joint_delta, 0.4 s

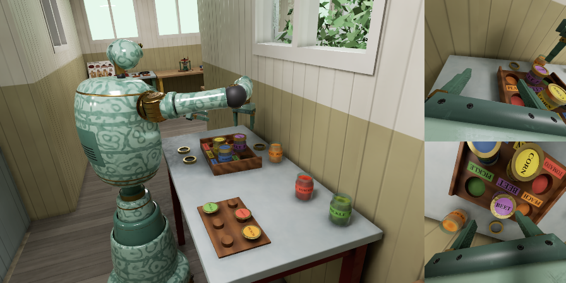R joints 107 57 -103 93 -116 103 -2, 503 -343 176, 0 1 -100, -9 100 1, 84. L joints 93 25 -111 112 11 -51 -70, 523 -57 170, 68 -64 -35, -69 -73 0, 100. Torso joints 352. Base. Camera -563 -1125 662, 67 63 -40, 67 -74 -6

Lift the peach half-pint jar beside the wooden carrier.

R519509480467513498280500 B500500500
